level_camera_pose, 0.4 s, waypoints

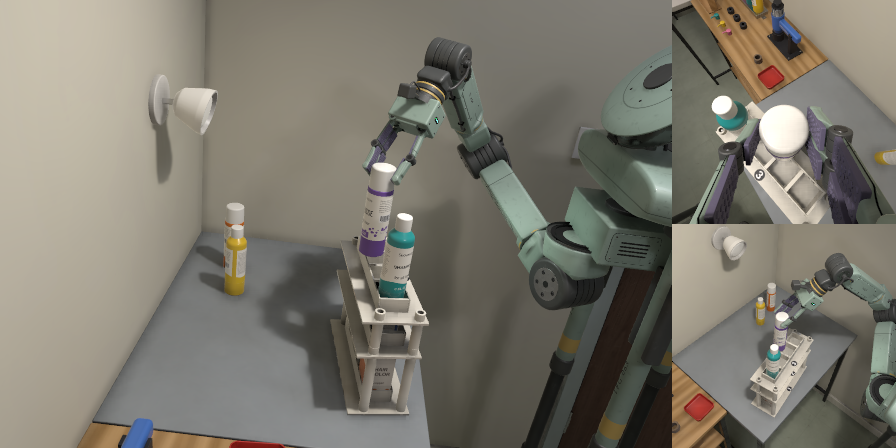R 133 363 1013, -40 76 -51, -78 -1 62, 45. Base. Camera 800, 5 43 90, 99 -11 0
R533591503460576449422499562045 B500500500

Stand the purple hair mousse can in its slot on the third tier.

R541594496460576449421500562041
